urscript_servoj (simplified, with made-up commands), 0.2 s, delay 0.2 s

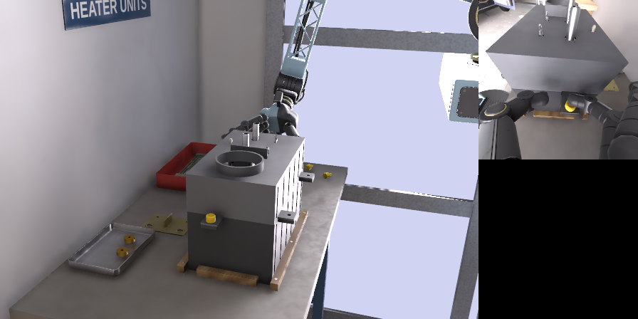R joints 34 64 6 103 50 63 -76, 593 -66 175, -1 86 -51, 100 2 2, 32, tips 0 -28 158, 30 124 157, 0 27 161, -30 124 157. Torso joints 657. Base. Camera 276 1221 651, 28 -89 -35, -95 -30 2
servoj([0.5974, 1.1257, 0.0975, 1.7892, 0.8677, 1.1020, -1.3274])
rq_move(202)
set_thumb([0.000, -0.028, 0.158])
set_index([0.030, 0.124, 0.157])
set_middle([0.000, 0.027, 0.161])
set_ring([-0.030, 0.124, 0.157])
set_torso([0.657])
set_base([0.000, 0.000, 0.0000])

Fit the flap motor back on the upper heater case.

servoj([0.6011, 1.0860, 0.0920, 1.7993, 0.8514, 1.1332, -1.2851])
rq_move(206)
set_middle([0.000, 0.024, 0.162])
set_ring([-0.030, 0.123, 0.158])
set_base([0.000, 0.000, 0.0001])
